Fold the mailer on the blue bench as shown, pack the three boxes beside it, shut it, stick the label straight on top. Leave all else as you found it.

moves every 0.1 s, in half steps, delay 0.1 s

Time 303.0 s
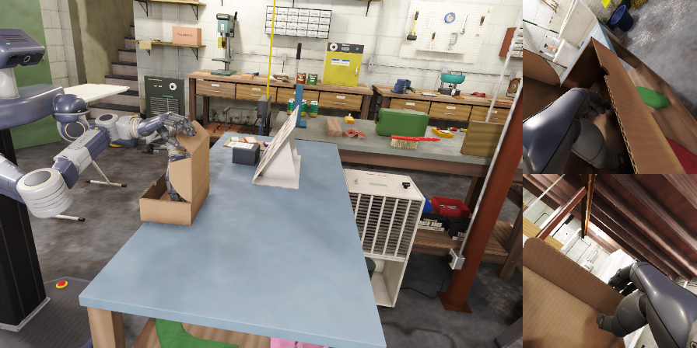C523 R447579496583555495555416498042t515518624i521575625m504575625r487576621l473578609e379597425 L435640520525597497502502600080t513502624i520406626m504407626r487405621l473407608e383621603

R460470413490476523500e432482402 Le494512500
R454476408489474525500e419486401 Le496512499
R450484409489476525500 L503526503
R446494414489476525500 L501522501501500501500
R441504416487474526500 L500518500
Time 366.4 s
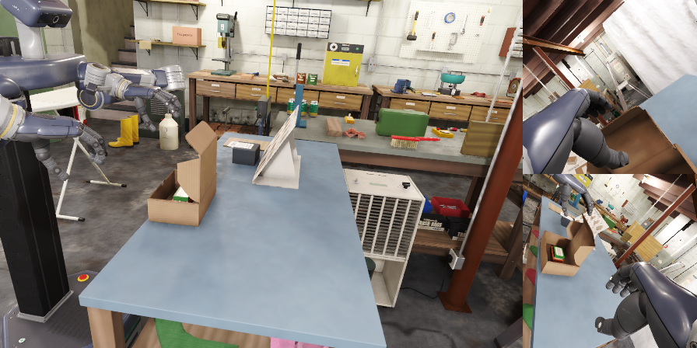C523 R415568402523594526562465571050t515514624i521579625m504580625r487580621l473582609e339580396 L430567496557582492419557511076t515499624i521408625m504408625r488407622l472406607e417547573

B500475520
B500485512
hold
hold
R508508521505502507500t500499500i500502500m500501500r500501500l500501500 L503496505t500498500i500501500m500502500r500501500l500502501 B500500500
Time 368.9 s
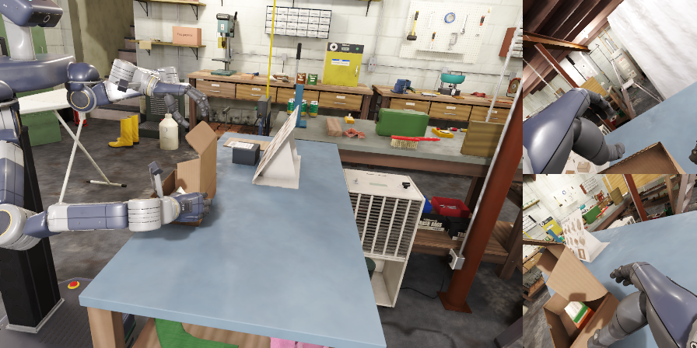C523 R453616466468536588594506532096t515487623i521606624m504606626r487607622l472604602e368611410 L455561491557582495418557507049t515485624i521421625m504421625r488420622l473418610e412549573

R493546568520510526500 L521508500
R489536557512516519500 L518512500
R488522546505524512500 L513516501e502508504
R488508535499530507500 L507518501e500504506
R489500528496532502500 L504520501
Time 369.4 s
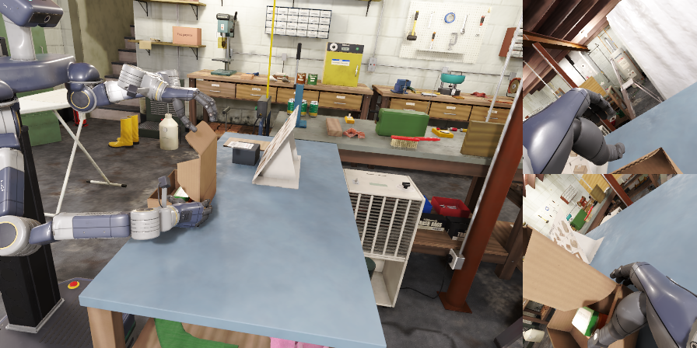C523 R452625482478519596596520518096t515488623i521606624m504606626r487607622l472604602e362622418 L460565491557582495418557507049t515485624i521421625m504421625r488420622l473418610e413551573

R491498522494530500500 L503518503
R494498516494524500500e472512502 L501514501
R496498510e487502496 L499508501
R496498504
hold
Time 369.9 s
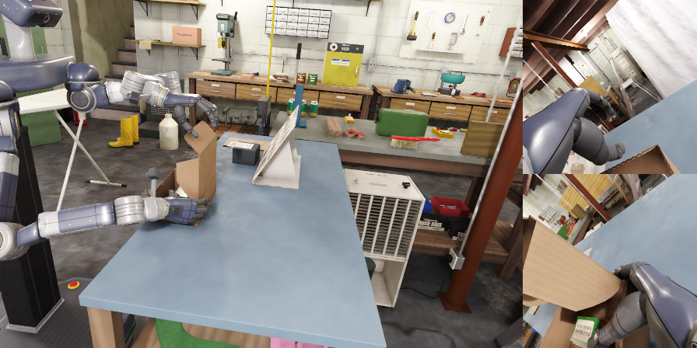C523 R451625486498523597598521497096t515487623i521606624m504606626r487607622l472605602e352628419 L461569491557582495418557507049t515485624i521421625m504421625r488420622l473418610e413552573

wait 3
R497498503l501499500
R499498504 L499496501
hold
R499498501l500499501
hold
hold
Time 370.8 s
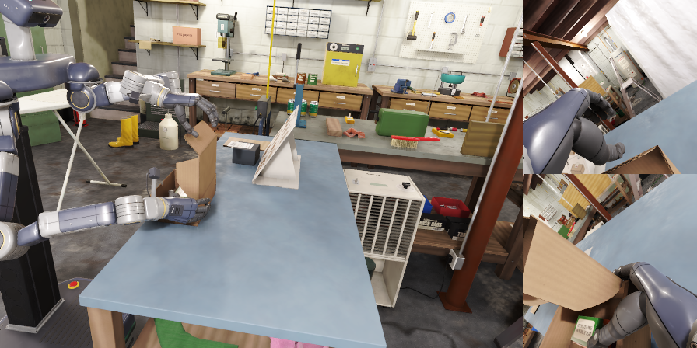C523 R451625487497523597598521498096t515488623i521606624m504606626r487607622l473604602e352628419 L461568491557582495418557507049t515485624i521421625m504421625r488420622l473418610e413552573

Rl500501500
hold
hold
hold
Rl499502499
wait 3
Rl500499500
hold
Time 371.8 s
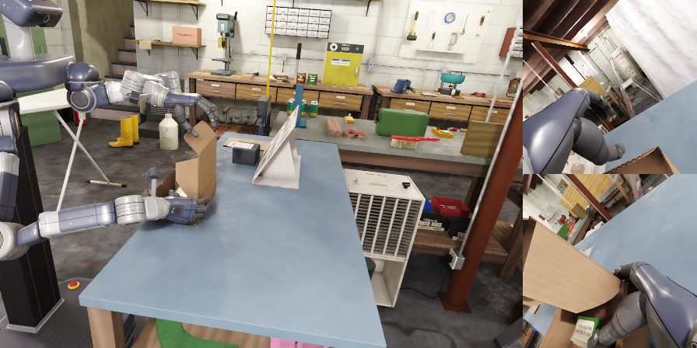C523 R451625487497523597598521498096t515488623i521606624m504606626r487607622l472605602e352628419 L461568491557582495418557507049t515485624i521421625m504421625r488420622l473418610e413552573

hold
hold
hold
hold
L485504502
L471508506
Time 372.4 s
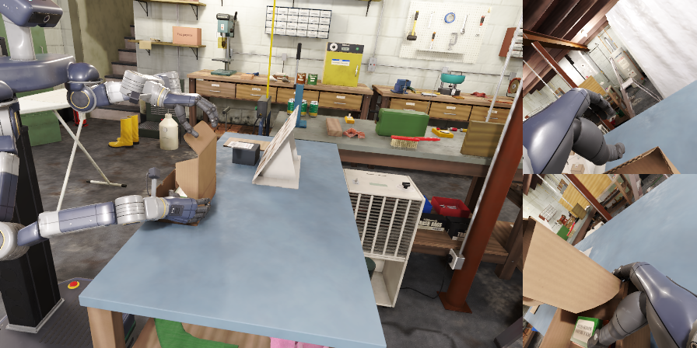C523 R451625487497523597598521498096t515488623i521606624m504606626r487607622l472604602e352628419 L461568491557582495418557507049t515485624i521421625m504421625r488420622l473418610e413552573

L459512507500502500500
L451516507500502503500
L445520507500500506500e500500500
L444524506500500506500t500501500
L444528506500500506500
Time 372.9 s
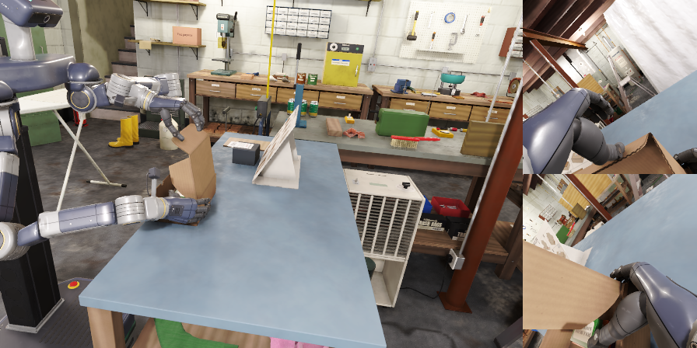C523 R451625487497523597598521498096t515488623i521606624m504606626r487607622l472604602e352628419 L449573492555583495417555507048t515484624i521421625m504421625r488420622l473418610e413553574

L447530506502500507500
L449536506500500508500t499503500
R499498501500502500500 L453540504500500508500t499504501e504514490
L462538504502500507500t499506501
L470528503502500504500t499507501
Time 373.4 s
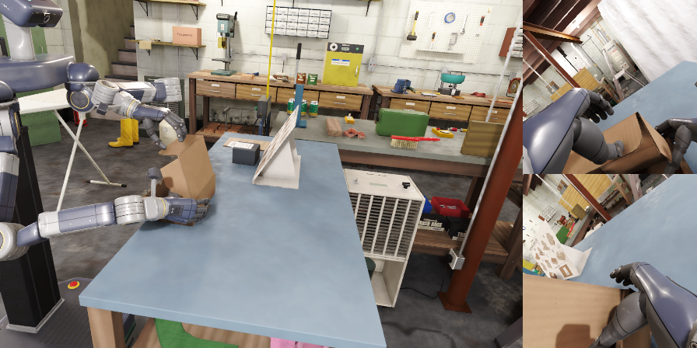C523 R451625487498523597598521497096t513487623i521606624m504606626r487607622l472604602e352628419 L435583493550587495414550508046t515482624i521421625m504421625r488420622l473418610e414557571

Rt503501500 L483516504
Rt501501500 Lt500501500
Lt501498499
hold
Lt501498500
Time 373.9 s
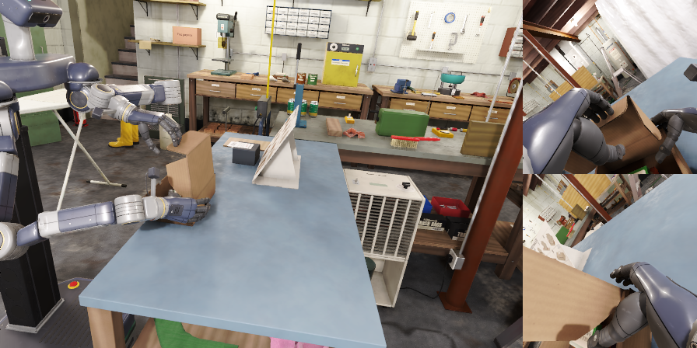C523 R451625487498523597598521497096t516488623i521606624m504606626r487607622l472604602e352628419 L432586494549587495413549508051t515487624i521421625m504420625r488420622l473418610e414559570

hold
hold
Lm500501500
hold
Lm500502501
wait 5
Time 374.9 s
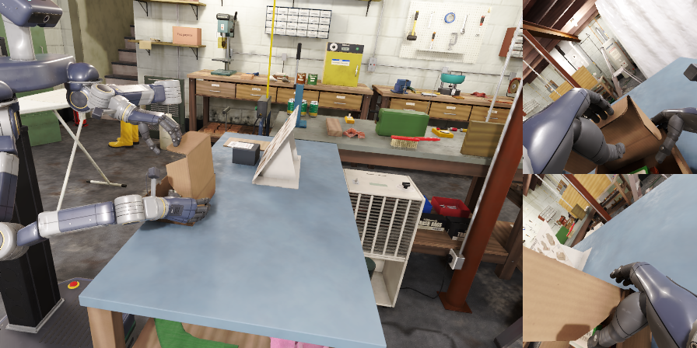C523 R451625487498523597598521497096t516488623i521606624m504606626r487607622l472604602e352628419 L432586494549587496413549508049t515486625i521421625m504421626r488420622l473418610e414559570

hold
hold
Lm500501500
hold
Lm499501499
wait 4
Lm500500501
hold
hold
L499500501m501500500
hold
hold
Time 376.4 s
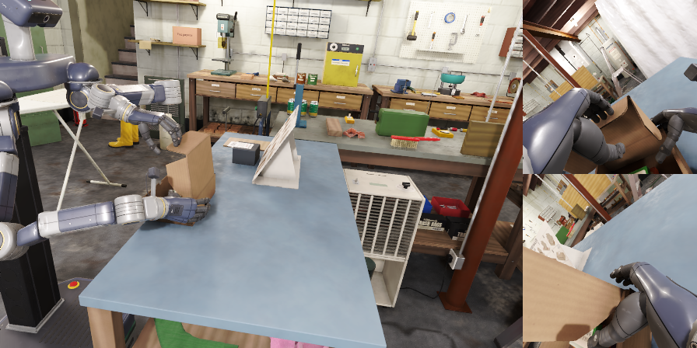C523 R451625487498523597598521497096t516488623i521606624m504606626r487607622l472604602e352628419 L432586494549587496413549508049t515486625i521421625m504420625r488420622l473418610e414559570

hold
hold
hold
Lm500501501
hold
hold
hold
hold
Lm500502500
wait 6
Lm500502499
hold
hold
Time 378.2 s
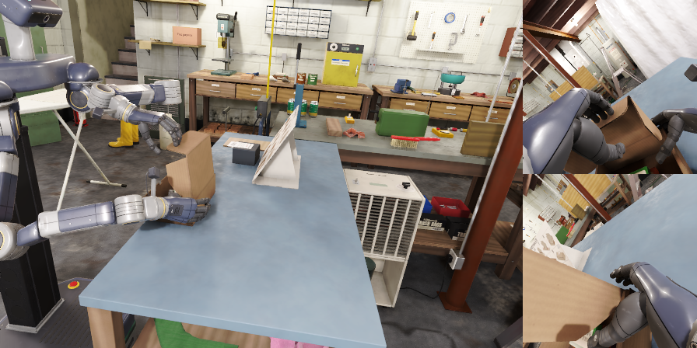C523 R451625487498523597598521497096t516488623i521606624m504606626r487607622l472604602e352628419 L432585494549587496413549508049t515486625i521421625m504421625r488420622l473418610e414558570

Lm500501500
hold
Lm500500501
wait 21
Lm501500500
hold
hold
Lm500501500
hold
hold
hold
hold
hold
Lm500502500
hold
R494500500500502500500 L495492503
R487498502500504500500 L489484503
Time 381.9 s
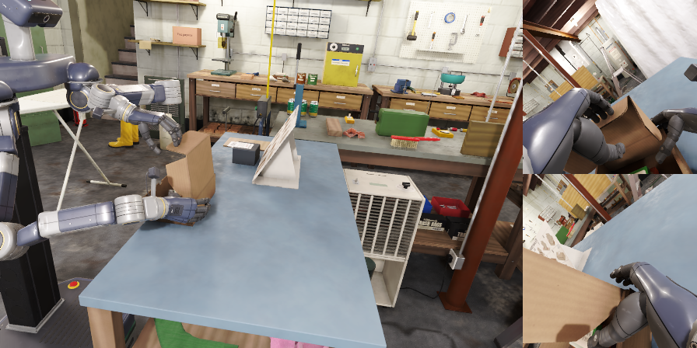C523 R451625487498523597598521497096t516488623i521606624m504606626r487607622l472604602e352628419 L432585494549587496413549508050t515486625i521421625m504420625r488420622l473418610e414559570

R482498502500506500500 L482474505m499502500e496472499
R479500503499508499500 L476468508e492452503
R485502502499508499500 L471472520e488450513
R492506503 L467482534m500501500e487458526
R495510503500500500500 L475498552e489478549
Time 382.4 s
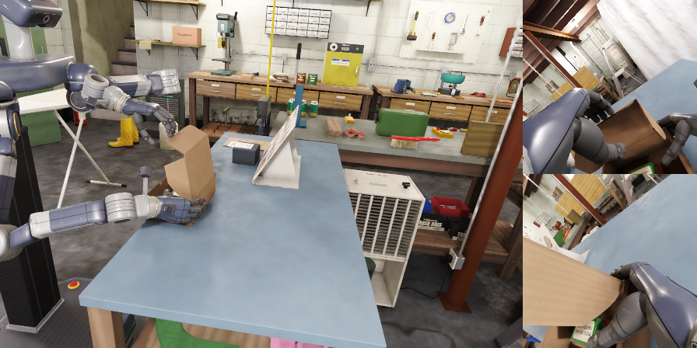C523 R447625487504523597597521491096t516488623i521606624m504606626r487607622l472604602e346631421 L427579497549587495413549508049t515486625i521421625m503422625r488420622l473418610e413550571

R497512503l500500501 L488512570499500501500m500499500e486502573
R499510501l499502499 L500520581497500500500e481518593
R499506501l499501500 L508520585e472526604
Rl500499500 L512520583499500499500e460526611
Rl500498502 L516518581497500497500e444530614
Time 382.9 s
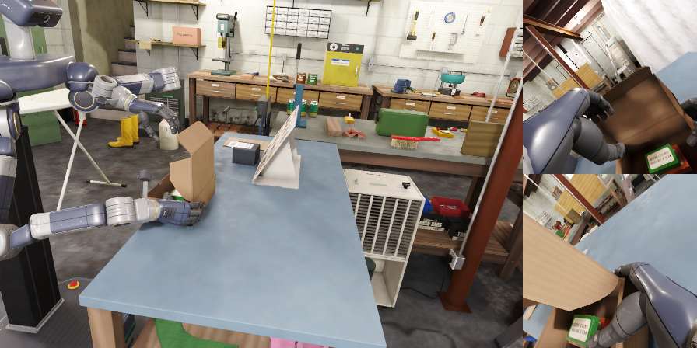C523 R447628487504523597597521491096t516488623i521606624m504606626r487607622l472607601e345631422 L426583517549587494413549508049t515486625i521421625m504421625r488420622l473418610e407550592

L523518579497500497500e430536614
Rt499499500l500498502 L526518579496500499500e418558609
Rl500497502 L530520578494500497500e406562599
Rt499500500l500498501 L533522575494502495500e394554585
L535530569494502495500
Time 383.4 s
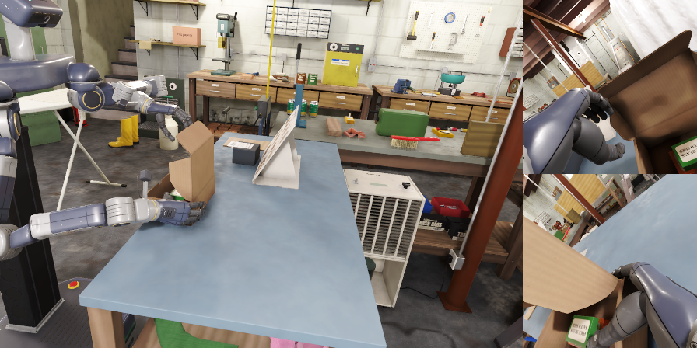C523 R447628487504523597597521491096t515486622i521606624m504606626r487607622l472604603e345632422 L434589538551586490414551506049t515486625i521421625m504421625r488420622l473418610e387562622

L535540560490500494500
Rt499501500 L531556541485502492500
L525568517484502491500e441596506
L517566493484502491500e467592489
R497500500t499502500l500502499 L508552473487502491500
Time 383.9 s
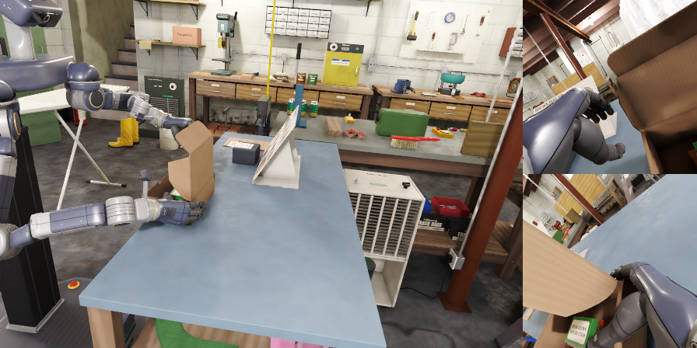C523 R447628487504523597597521491096t515488623i521606624m504606626r487607622l472602604e345632422 L443603549556580479418557501049t515486625i521421625m504421625r488420622l473418610e363583633

Rl500503498 L500530467493502493500
Rt499503500l500504498 L494510468
Rt499503500 L491500471
Rl499504498 L493498469
Rl499501499 L496498472
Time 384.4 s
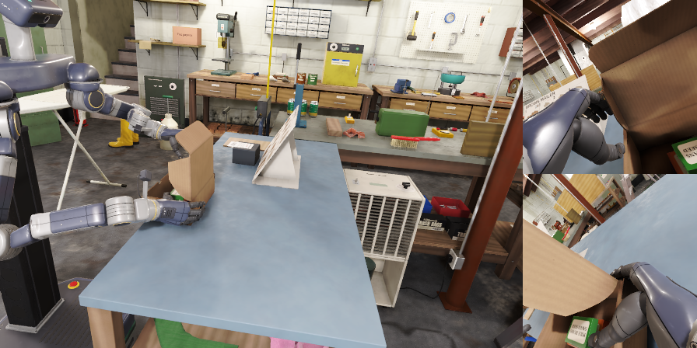C523 R447628487504523597597521491096t516492623i521606624m504606626r487607622l472604602e345632422 L443609541559577475420560499049t515486625i521421625m504421625r488420622l473418610e364598628

L497498476
L499498483e521500489
Rl501498501 Le511496497
L497500506
L497500519
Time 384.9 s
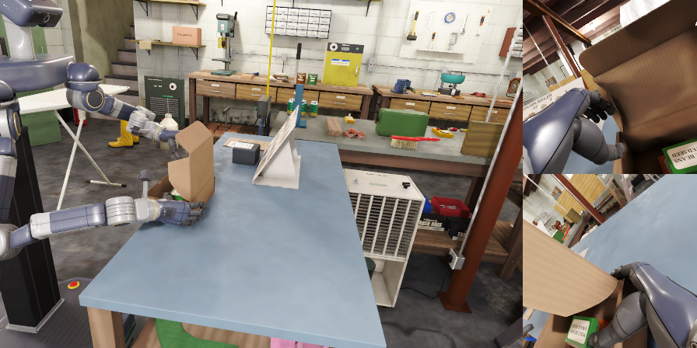C523 R447628487504523597597521491096t516492623i521606624m504606626r487607622l472604602e345632422 L443609537559577475420560499049t515486625i521421625m504421625r488420622l473418610e370600624

Rl500499501 L499498528
L502498537
Rl499500500 L505498534
Rl500502499 L503500527e475482516
L502498515
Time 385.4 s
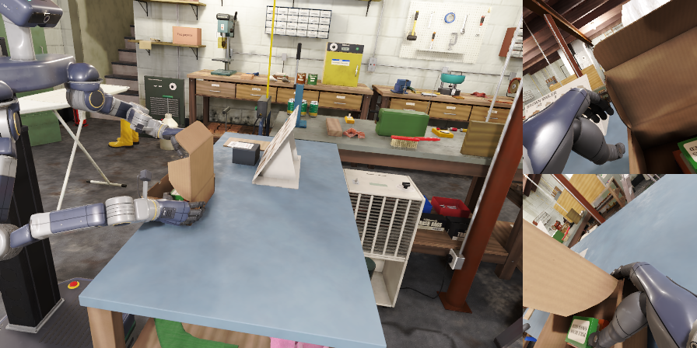C523 R447628487504523597597521491096t516492623i521606624m504606626r487607622l472602603e345632422 L444609545559577475420560499049t515486625i521421625m504421625r488420622l473418610e362597629

L500498506
hold
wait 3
R499500499 L498500496
hold
hold
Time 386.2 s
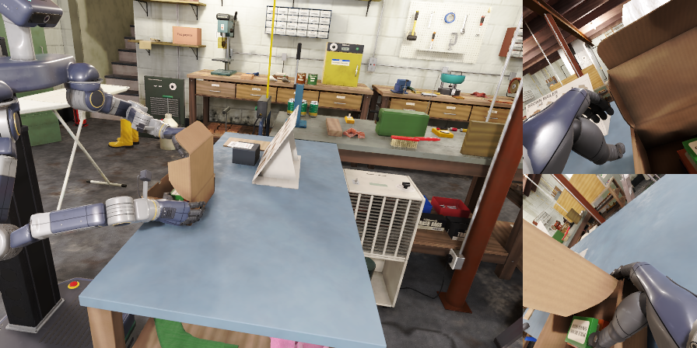C523 R447628487504523597597521491096t516492623i521606624m504606626r487607622l472605602e345632422 L444609546559577475420560499049t515486625i521421625m504421625r488420622l473418610e360595630

R499498499
hold
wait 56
Le496512496
Le490528491
Le486536485
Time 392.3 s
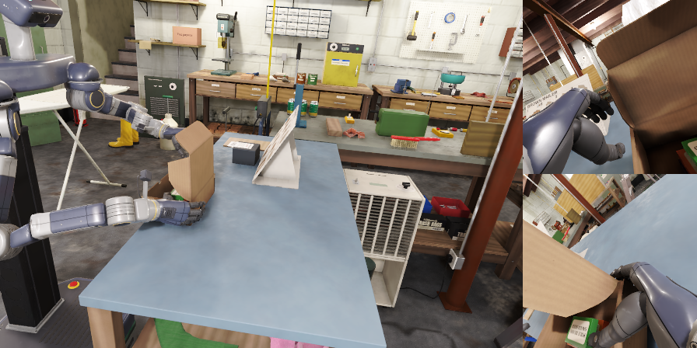C523 R447628487504523597597521491096t516492623i521606624m504606626r487607622l472605602e345632422 L444609546559577475420560499049t515486625i521421625m504421625r488420622l473418610e360596630

L501492501t500498500i500501500r500504500l500504500e495522490
R499500499500500497500 L509472508502500504500t500488498i500506499m501503499e517482505
R497502497 L516448512506500505500t500499500i500501500m500501500e539440516
R496502499500500494500 L518426510509502508500t501488498i500507499m500505499e551408518
R497502500501500493500 L514414505510502509500t500503501i500500501m500501501e553390513
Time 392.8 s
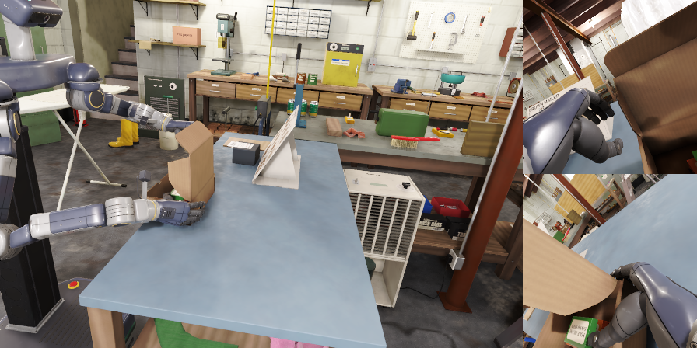C523 R447628487505523597598520490096t517492623i521606624m504606626r487607622l472605602e345632423 L447601548556580477418558501041t515480624i521424625m504423625r488424622l473422610e362595630

R497504500500500494500t496500500 L508408494510502509500t500496500i500502500m500501500e552386501
R496504499498500493500 L502408483509502511500t499505501i500498501e552390487
Rt494501500e496504504 L503412473509500511500i500499500e553398477
R496504502501498496500t493501500 L505416461510502509500t500504500
Rt492501500 L510422450510502509500e572442446
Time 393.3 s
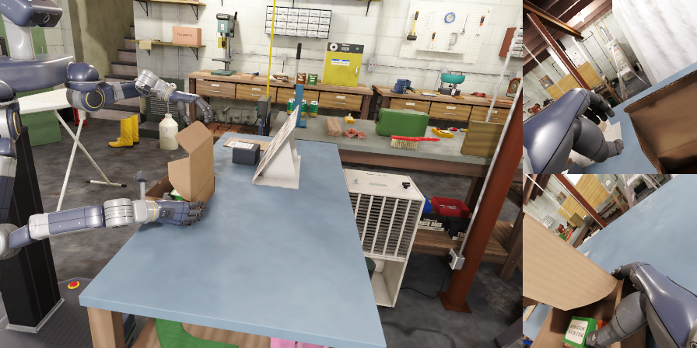C523 R447628487506524597598515490096t519492623i521606624m504606626r487607622l472605602e344633424 L449576544548587484413549507040t515480625i521425625m504424625r488424622l473422610e376565629

L515432441509500508500e588480431
Rt491501499 L520448432509502508500e585480420
Rt490501499 L523464424507502507500e568464421
R497506500 L522482415506500505500e558460417
Rt490501499 L518502411504500504500e549470421
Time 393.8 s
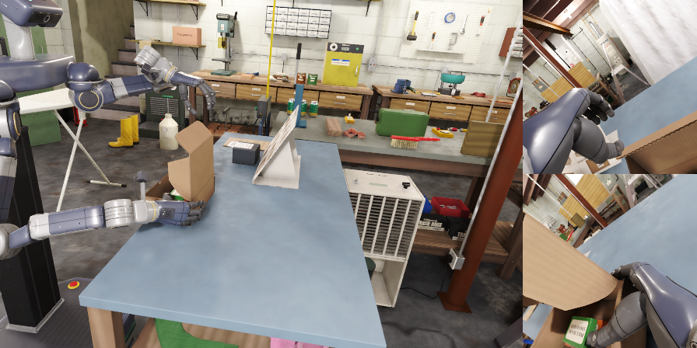C523 R447628487506523597598515490096t518493623i521606624m504606626r487607622l472605602e344633424 L454562526540591491410541512042t515482624i521425625m504424625r488424622l473422610e397553610

L513518413503500503500e542484423
Rt489501499 L507530417503500503500e537496426
Rt488501499 L503538422e532504432
L496540435502500504500e525508442
Rt488501499 L486538461503500508500e516510461
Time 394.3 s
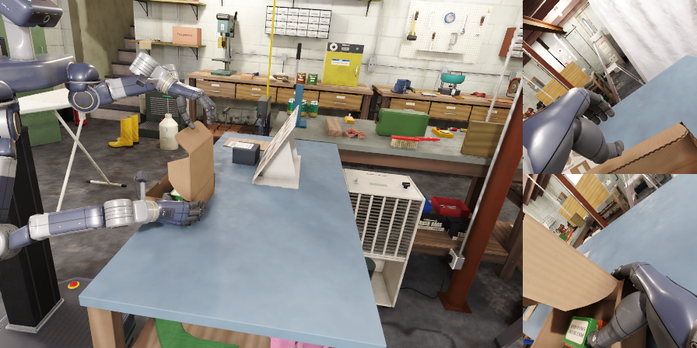C523 R447628487506523597598515490096t518493623i521606624m504606626r487607622l472605602e344633424 L456569503537593494408537514042t515482624i521425625m504424625r488424622l473422610e408549589

Rt487501499 L479536484502500513500e508510483
L479532497502502515500
L485530502502502518500
L490530502501500517500
Rt489501499 L492530500502500515500
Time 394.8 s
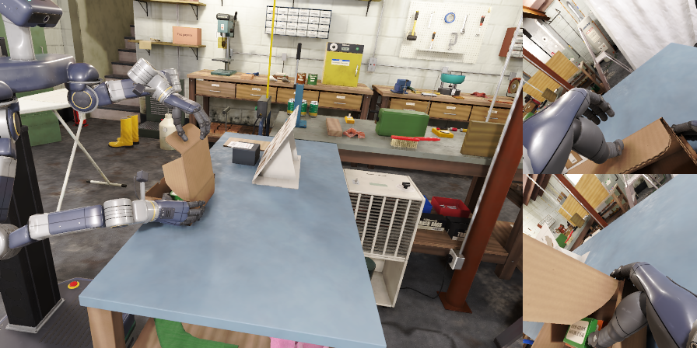C523 R447628487506523597598515490096t517493623i521606624m504606626r487607622l472605602e344633424 L452579500523597496404524515040t515480624i521425625m504424625r488424622l473422610e411551583

L494530500504500514500
L497532500502500513500t499503500
Rt490501499 L496534502502500510500t499503501
L493530502502500507500t499504501
L492534503t500500501
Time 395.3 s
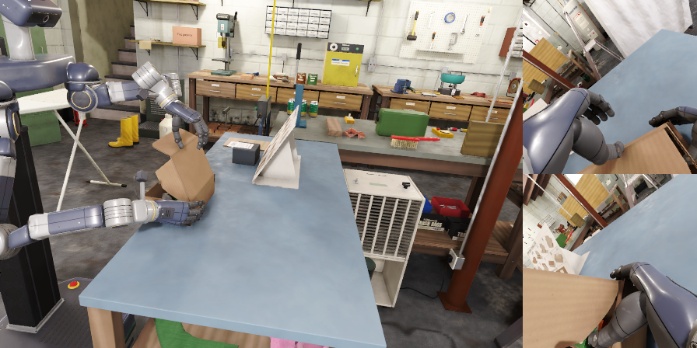C523 R447628487506524597598515490096t517493623i521606624m504606626r487607622l472605602e344633424 L449585500512599497402512516045t514485624i521425625m504424625r488424622l473422610e412555582

Rt491500499 L490532505e499510510
L489528506500500494500t502490500e496502513
L486524506t502487500e498508511
Rt492500499 L486524506501498493500t502486499e499510510
L490524505t502487499
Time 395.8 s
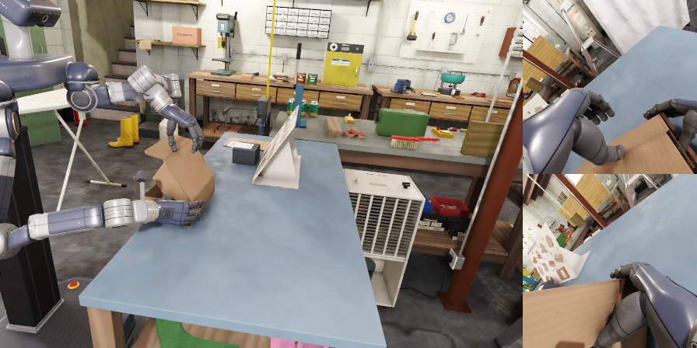C523 R447628487506524597598515490096t516494623i521606624m504606626r487607622l472605602e344633424 L445588500511599498402511515047t514487625i521425625m504424625r488424622l473422610e412556583

L497522503500500494500t502489499
Rt493499499 Lt502491500
hold
Lt503493500
Rt494498499
Lt503493500
hold
Rt494499500
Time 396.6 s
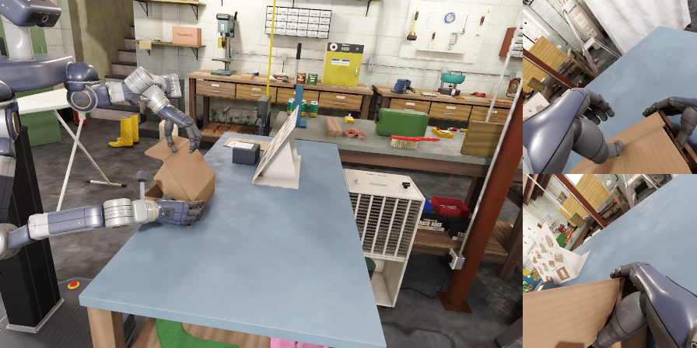C523 R447628487506524597598515490096t517494623i521606624m504606626r487607622l472605602e344633424 L443589501512599497402512515041t514481624i521425625m504424625r488424622l473422610e411556584

hold
hold
Lt504494500
hold
hold
Rt494499499
hold
Rt495499499
Lt504495500
hold
hold
hold
hold
hold
hold
hold
hold
hold
hold
Lt505495500
hold
hold
hold
hold
hold
hold
Lt504495500
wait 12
Lt504496499
hold
hold
hold
L503514500500500497500
L500508500t504495501
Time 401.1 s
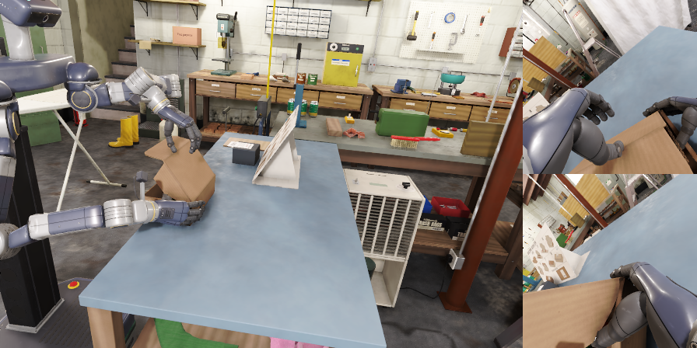C523 R447628487506524597598515490096t518493623i521606624m504606626r487607622l472605602e344633424 L443589501512599498402513515042t515482623i521425625m504424625r488424622l473422610e411556584

L497502500
R499506501500500497500 L492496500498500496500t504496501
L483492501498500490500
L472490502498500482500t504500501
R496504502 L461488505497500476500t501503501
